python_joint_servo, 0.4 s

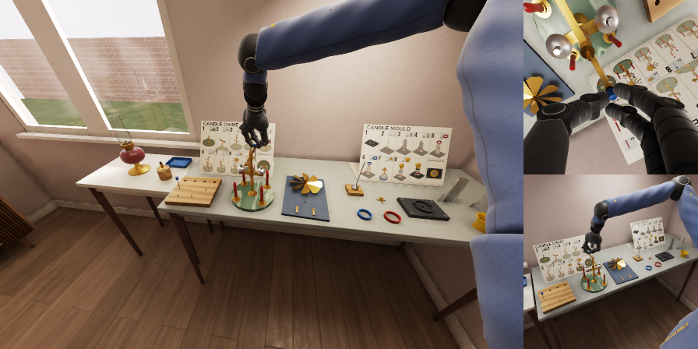R joints 130 23 -119 103 -67 9 125, 851 -78 1052, 40 -3 -92, 68 68 28, 0, tips 0 -12 176, 15 13 178, -15 3 175. Torso joints 542. Base. Head -7 34. Camera 144 -15 1376, 82 -10 -57, -12 -99 0
arm.servo_j([2.264, 0.404, -2.068, 1.792, -1.173, 0.162, 2.182])
arm.gripper.move(0.000)
arm.move_thumb(0.000, -0.012, 0.176)
arm.move_index(0.015, 0.013, 0.178)
arm.move_middle(-0.015, 0.003, 0.175)
torso.move(0.542)
base.move(0.000, 0.000, 0.000)
head.move(-0.125, 0.600)

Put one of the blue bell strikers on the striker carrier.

arm.servo_j([2.264, 0.404, -2.072, 1.795, -1.167, 0.159, 2.185])
arm.move_thumb(0.000, -0.007, 0.175)
arm.move_index(0.015, 0.003, 0.175)
arm.move_middle(-0.015, 0.002, 0.175)
